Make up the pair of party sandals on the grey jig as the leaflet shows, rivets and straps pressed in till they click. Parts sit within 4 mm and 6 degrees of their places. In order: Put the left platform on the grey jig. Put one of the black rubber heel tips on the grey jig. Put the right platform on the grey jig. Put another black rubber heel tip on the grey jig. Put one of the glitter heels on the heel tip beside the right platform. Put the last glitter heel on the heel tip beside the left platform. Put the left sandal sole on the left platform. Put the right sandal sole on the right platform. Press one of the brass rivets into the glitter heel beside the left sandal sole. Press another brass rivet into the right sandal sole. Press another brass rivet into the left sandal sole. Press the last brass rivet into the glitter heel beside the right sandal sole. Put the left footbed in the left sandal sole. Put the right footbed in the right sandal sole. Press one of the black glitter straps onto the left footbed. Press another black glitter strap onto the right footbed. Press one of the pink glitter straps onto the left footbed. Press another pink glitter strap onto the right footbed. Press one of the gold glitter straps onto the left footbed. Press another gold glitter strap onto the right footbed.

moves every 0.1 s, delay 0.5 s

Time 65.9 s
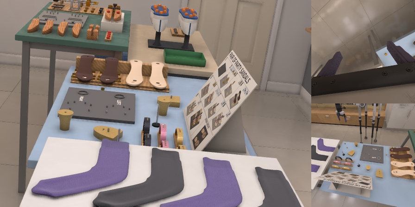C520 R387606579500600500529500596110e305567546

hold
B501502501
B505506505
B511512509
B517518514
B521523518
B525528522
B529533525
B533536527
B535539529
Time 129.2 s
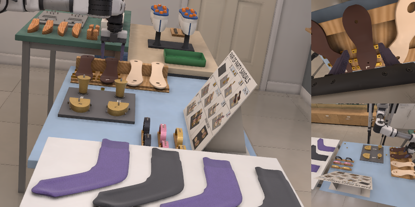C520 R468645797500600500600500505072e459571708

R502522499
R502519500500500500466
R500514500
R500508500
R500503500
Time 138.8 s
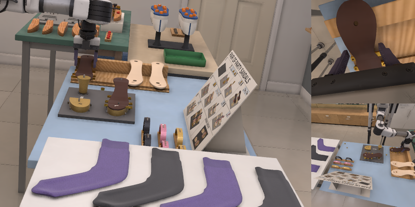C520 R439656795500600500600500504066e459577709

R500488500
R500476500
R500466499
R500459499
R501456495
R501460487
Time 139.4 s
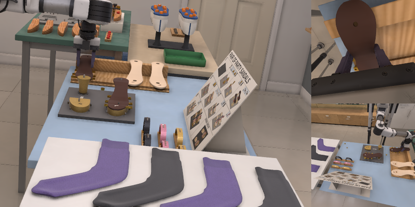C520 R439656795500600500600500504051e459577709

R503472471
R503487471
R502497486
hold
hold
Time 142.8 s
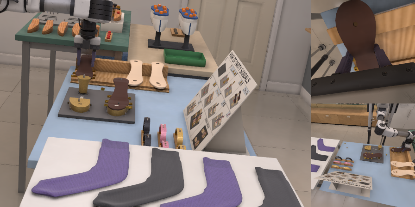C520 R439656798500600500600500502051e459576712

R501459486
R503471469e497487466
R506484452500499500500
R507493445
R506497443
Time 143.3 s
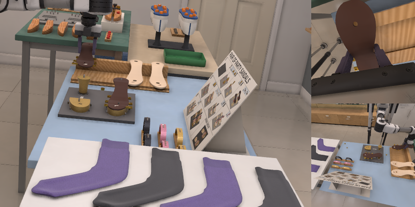C520 R440640798500600500600500502051e459568711

R506499443499500500500
R506500443
R506500444
R506500444499499500500
R507501443
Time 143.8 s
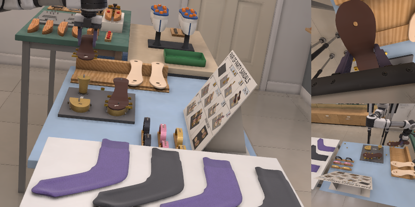C520 R442628776500600501600500502051e455561690

R507501443
R506502444e454506454
R506503444
R506508444
R505514449
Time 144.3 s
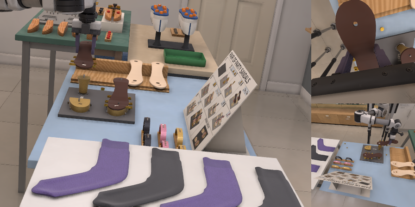C520 R444628745500600501600500504051e440561658

R504526467499500500500
R502535486
R501533497
R500525500
R500513500
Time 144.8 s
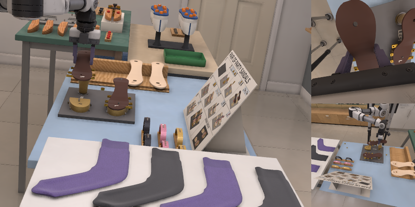C520 R447631715500600501600500504051e413564633

R500504500
hold
hold
R499502500
R499503500
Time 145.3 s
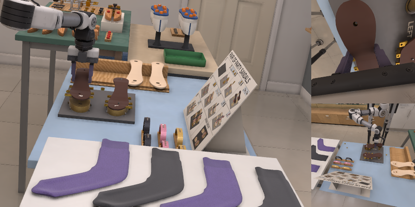C520 R447646709500600500600500504051e407571629

R500504500
R500504500
R500504500
R500504500
R500507500
R500509500
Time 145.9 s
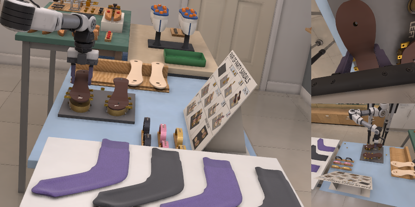C520 R447648709500600500600500504051e407572629

R500506500
hold
hold
R500501500500500500515
R500501500500500500513
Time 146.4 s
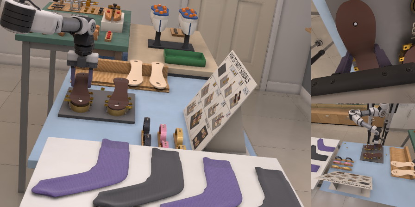C520 R447651709500600500600500504051e407573629

hold
hold
R500495500
R500485500
R500474501e496489497
R500465501e496486498
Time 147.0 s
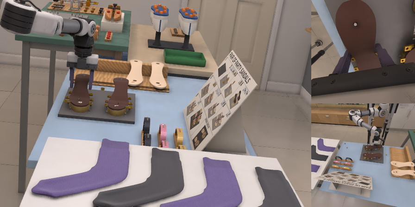C520 R447652709500600500600500504065e407574630

R504466511e509485505
R511474528
R516484541500500500468
R518493547
R518498548
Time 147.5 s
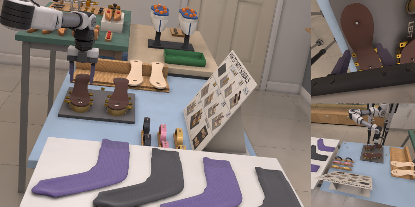C520 R447644709500600500600500504064e407571629

R518500548500499500500
R518504548
R518510546
R514519536
R507529519
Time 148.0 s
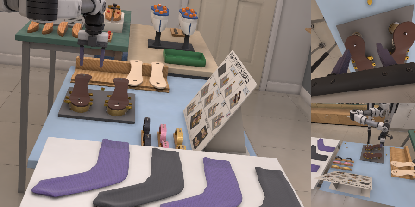C520 R455633727500600500600500504063e423566640

R503536506501500500500
R501537501
R500533500
R500527500e500519501
R500517500e500512501
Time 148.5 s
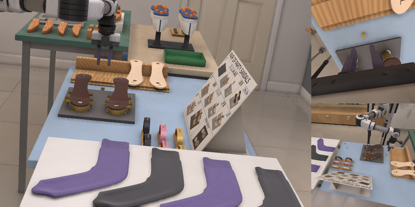C520 R464640749500600499600500505032e443568661

Re500505501
R500501500
hold
hold
R500508500
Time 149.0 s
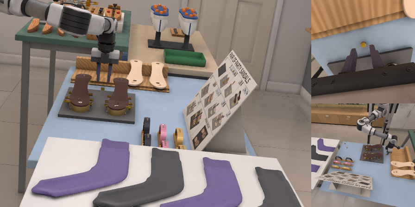C520 R464657750500600500600500505032e445578663

R501515499
R501516500
R500513500
R500507500
hold
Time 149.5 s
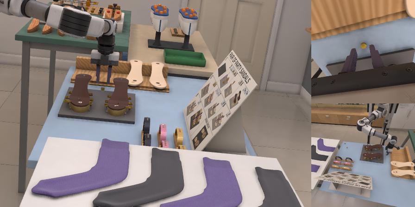C520 R464658750500600500600500505032e445580663

R500500500
R500500500500500500475
hold
hold
hold
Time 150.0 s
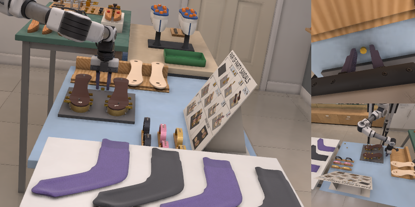C520 R464665750500600500600500505032e445583664

hold
hold
hold
hold
R500491500
R500481500
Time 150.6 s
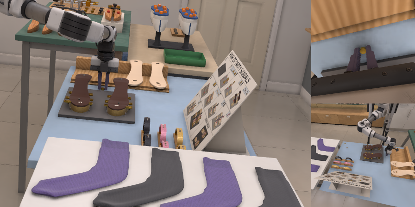C520 R464665750500600500600500505015e445583664

R499471499
R500464499
R501461499
R504461496
R513468484
R522475472
R528482465
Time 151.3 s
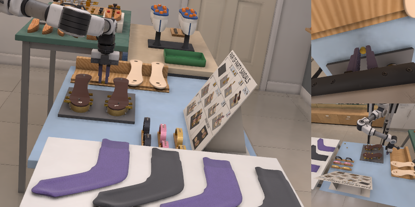C520 R464655750500600500600500505015e445579663

R530488464
R530495465
R527502468
R517510479e494508492
R507515492e499510498
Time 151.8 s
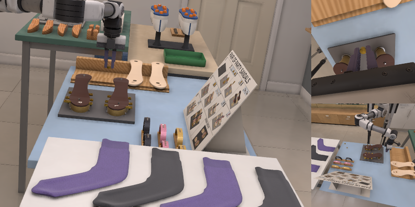C520 R471638741500600500600500504015e441569658

R501511499e501506501
Re501503501
hold
R500500500
hold
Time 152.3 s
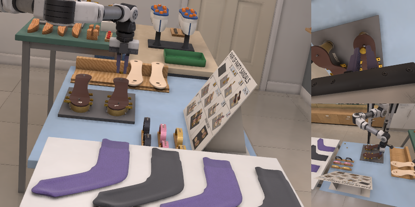C520 R483638726499600500600500504015e435569650

hold
R500502500
R501504500
R501504500
R500503500
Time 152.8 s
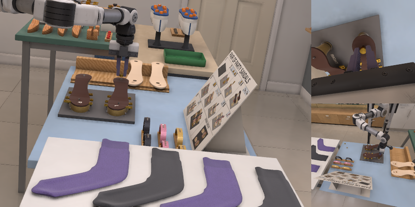C520 R483640726500600500600500505015e435570650

R500504500
R500505500
R500505500
R500505500
R500505500
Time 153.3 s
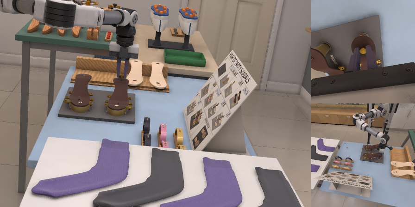C520 R484642726500600500600500505015e435571650

R500506500
hold
hold
R499502500
R499499500
